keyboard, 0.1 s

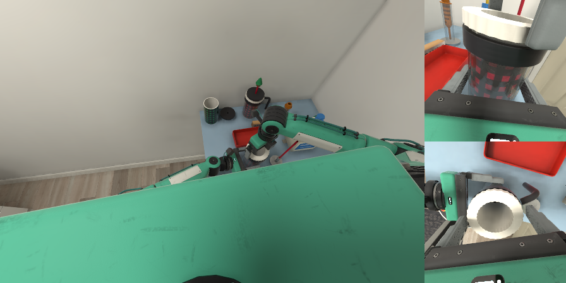R 197 635 295, -1 100 -3, 83 2 56, 110. L 197 729 294, 95 18 27, 28 0 -96, 89. Base. Camera 800, 0 89 46, 100 0 0

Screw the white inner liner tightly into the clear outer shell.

R> q12 L> x10
